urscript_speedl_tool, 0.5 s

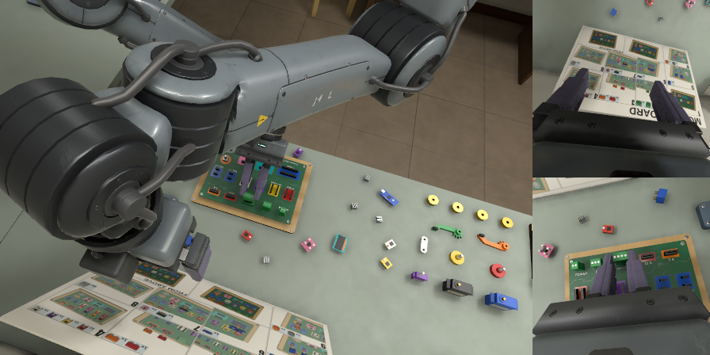R 19 653 294, -21 71 -67, -96 0 29, 21. L -93 378 92, 0 100 0, 96 0 -29, 94. Base. Camera 703, 7 89 45, 100 -8 0

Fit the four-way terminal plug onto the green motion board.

speedl(in_tool([-0.009, 0.001, 0.010, 0.01, 0.07, 0.01]), a=5) # right
rq_move(255) # right
speedl(in_tool([0.000, 0.000, 0.000, 0.00, 0.00, 0.00]), a=5) # left
rq_move(0) # left
set_base([0.000, 0.000, 0.000])
